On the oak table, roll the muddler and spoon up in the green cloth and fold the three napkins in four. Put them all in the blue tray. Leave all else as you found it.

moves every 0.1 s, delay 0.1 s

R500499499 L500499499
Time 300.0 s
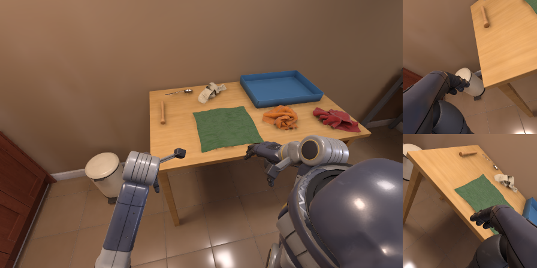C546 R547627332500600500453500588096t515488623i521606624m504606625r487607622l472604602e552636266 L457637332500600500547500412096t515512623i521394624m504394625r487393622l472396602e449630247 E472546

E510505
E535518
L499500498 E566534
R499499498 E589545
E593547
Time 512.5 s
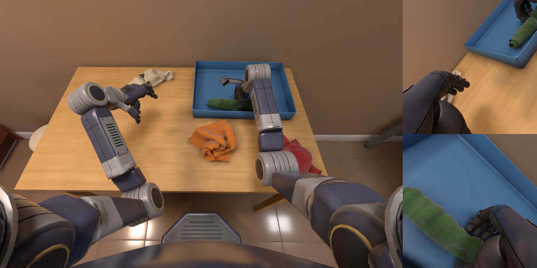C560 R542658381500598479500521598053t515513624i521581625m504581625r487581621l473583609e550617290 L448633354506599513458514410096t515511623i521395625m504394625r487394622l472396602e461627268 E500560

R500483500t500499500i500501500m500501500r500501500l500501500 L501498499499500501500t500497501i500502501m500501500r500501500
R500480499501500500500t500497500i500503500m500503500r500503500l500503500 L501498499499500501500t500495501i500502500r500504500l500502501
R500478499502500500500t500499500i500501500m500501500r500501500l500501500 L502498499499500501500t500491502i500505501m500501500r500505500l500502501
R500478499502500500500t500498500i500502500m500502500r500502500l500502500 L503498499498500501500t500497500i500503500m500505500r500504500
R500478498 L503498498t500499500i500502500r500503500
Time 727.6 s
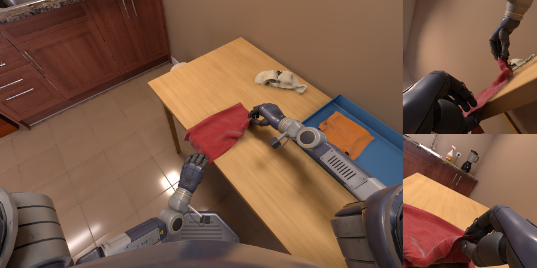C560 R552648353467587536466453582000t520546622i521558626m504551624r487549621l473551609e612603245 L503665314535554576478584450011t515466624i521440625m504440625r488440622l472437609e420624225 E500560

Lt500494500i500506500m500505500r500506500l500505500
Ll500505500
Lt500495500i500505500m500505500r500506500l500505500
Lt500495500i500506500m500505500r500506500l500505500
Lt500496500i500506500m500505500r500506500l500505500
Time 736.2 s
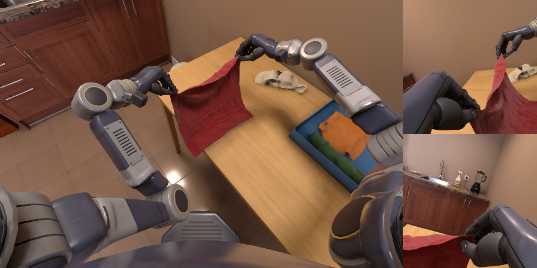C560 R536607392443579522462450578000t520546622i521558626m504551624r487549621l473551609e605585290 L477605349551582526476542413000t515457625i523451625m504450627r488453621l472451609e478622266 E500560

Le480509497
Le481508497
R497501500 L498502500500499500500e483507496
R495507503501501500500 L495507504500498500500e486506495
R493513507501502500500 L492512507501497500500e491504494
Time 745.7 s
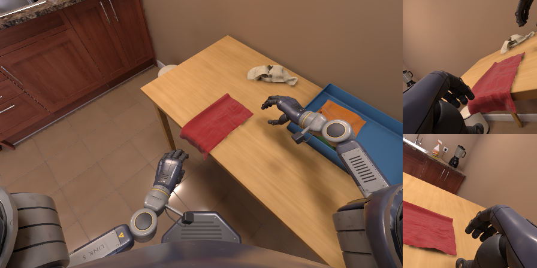C560 R564638351466587536466453581042t514518625i521575626m504576625r487576621l472578609e610606240 L484652306524580554485559420041t515481624i521425626m504425625r487424622l472422609e406610213 E500560

B509557437
B510561432
B510564429
B511566427
B511567426
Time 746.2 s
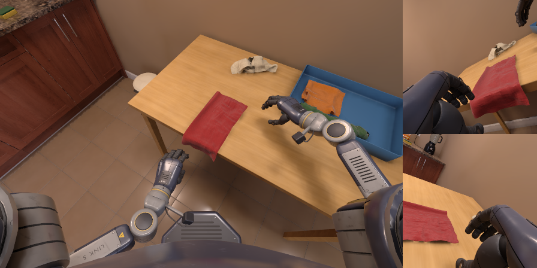C560 R564638351466587536466453581042t514518625i521575626m504576625r487576621l472578609e612606241 L484652306525580554485559420041t515481624i521425626m504425625r487424622l472422609e407610212 E500560

B511566426
B511565427
B511564429
B510561432
B509556437
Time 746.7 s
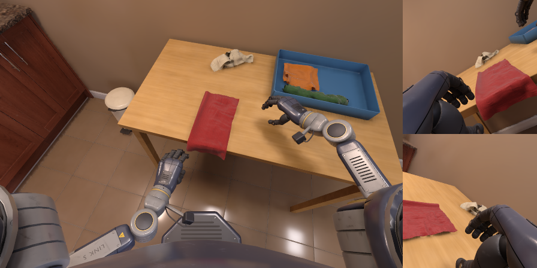C560 R564638351466587536466453581042t514518625i521575626m504576625r487576621l472578609e612606240 L484652306525580554485559420041t515481624i521425626m504425625r487424622l472422609e407610212 E500560

B508551443
B506545450
B505539457
B504531465
B503524474
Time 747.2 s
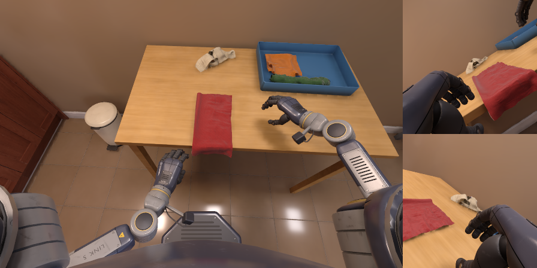C560 R564638351466587536466453581042t514518625i521575626m504576625r487576621l472578609e611606239 L485652306525580554485559420041t515481624i521425626m504425625r487424622l472422609e406610214 E500560

B502516483
R502500499 B501507492
hold
hold
hold
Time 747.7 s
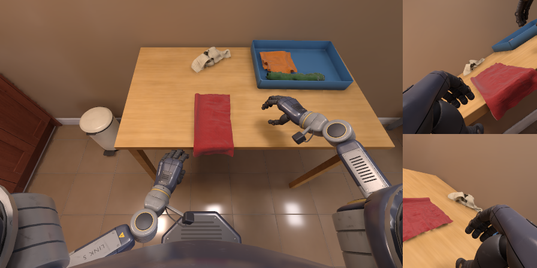C560 R564638351466587536466453581042t514518625i521575626m504576625r487576621l472578609e609606237 L485652306525580554485558420041t515481624i521425626m504425625r487424622l472422609e404610215 E500560

hold
hold
hold
R499498500501500500500
R498496502502499500500
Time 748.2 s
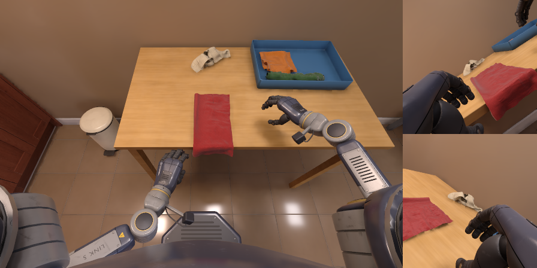C560 R564638351466587536466453581042t514518625i521575626m504576625r487576621l472578609e609606237 L484652306525580554485559420041t515481624i521425626m504425625r487424622l472422609e404610215 E500560

R496493504503499501500e493508502
R494490505505498501500e488513503
R492486507506497501500e485516504
R492484508507497501500e481518505
R493483508509498501500e477520505
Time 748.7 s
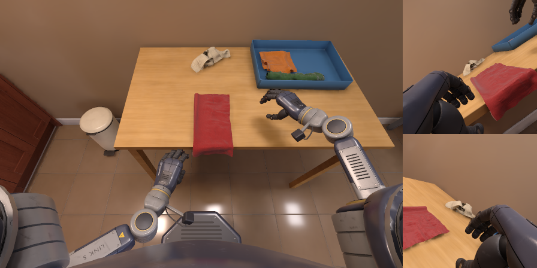C560 R561633355463583542464446576042t514518625i521575626m504576625r487576621l472578609e604611239 L484652306525580554485559420041t515481624i521425626m504425625r487424622l472422609e403610215 E500560

R494483507510498502500e473522504
R494483506511498502500e469522505
R496484504511499502500e464522505
R498487502511499503500e460521504
R499491499511500503500e456519504
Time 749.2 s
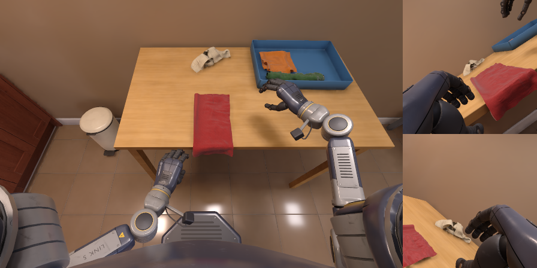C560 R558623359459572556464431562042t514518625i521575626m504576625r487576621l472578609e588623242 L484652306525580554485559420041t515481624i521425626m504425625r487424622l472422609e403610215 E500560

R501496495511501503500e453517502
R502502491510502503500e451514500
R501507488509503502500e449510499
R500513484508504502500e448505497
R498519479507504502500
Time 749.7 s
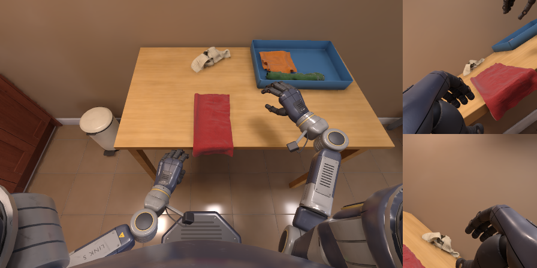C560 R559624356458557570470418549042t514518625i521575626m504576625r487576621l472578609e561632242 L484652306525580554485559420041t515481624i521425626m504425625r487424622l472422609e403610215 E500560

R496523475505504502500e450497493
R493526472504504502500e453494492
R489530468503504502500e455490490
R487530465501504501500e457487489
R483529463500504501500e461485488
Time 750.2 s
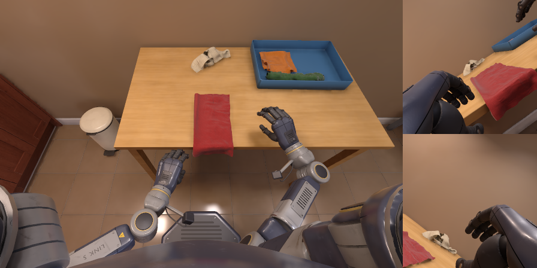C560 R555638341463549579477413543042t514518625i521575625m504576625r487576621l472578609e533629238 L484652306525580554485559420041t515481624i521425626m504425625r487424622l472422609e404610215 E500560

R481527462500504501500e465484487
R481525461499503500500
R481522462498502500500
R481519465498502500500
R482515469498502500500
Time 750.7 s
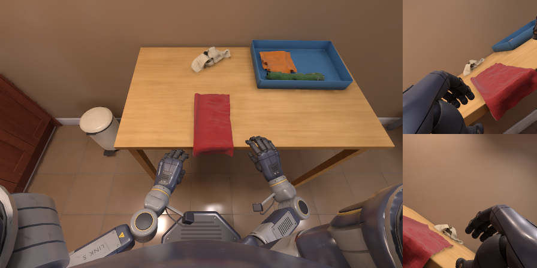C560 R544652320468550581481413546042t514518625i521575626m504576625r487576621l472578609e513620232 L485652306525580554485559420041t515481624i521425626m504425625r487424622l472422609e404610215 E500560

R485512472498501500500
R488509477498500499500
R491506483498500499500
R494503489
R497501494
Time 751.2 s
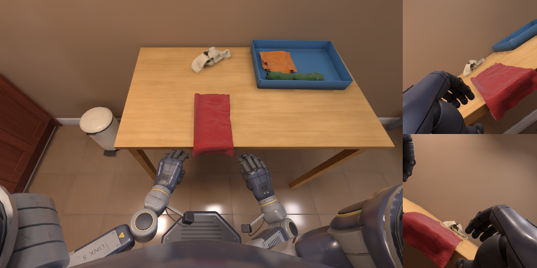C560 R537658307470553579481415549042t514518625i521575625m504576625r487576621l472578609e505613228 L485652306525580554485559420041t515481624i521425626m504425625r487424622l472422609e404610215 E500560

hold
hold
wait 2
R501501500
R502501501
hold
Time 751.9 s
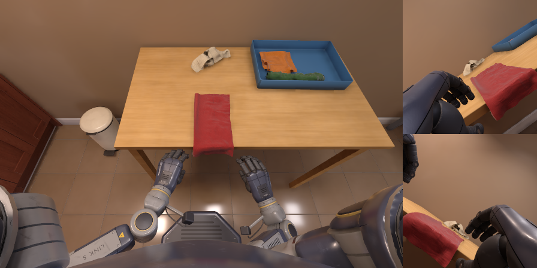C560 R537658306470553579481415549042t514518625i521575626m504576625r487576621l472578609e504612228 L485652306525580554485559420041t515481624i521425626m504425625r487424622l472422609e404610215 E500560

hold
hold
R500501500t501498500i500503500m500503500r500503500l500503500 L502502500502500500500t500503500i500497500m500497500r500497500l500497500
R500503500501500501500t501497500 L503505500504501500500t500505500i500496500m500496500r500496500l500496500
R500505501t500495500i500505500m500505500r500505500l500505500 L504508500506501501500t500506500i500495500m500495500r500495500l500495500
R499506501501500501500t500497500i500503500m500503500r500503500l500503500 L505510501508501500500t500504500
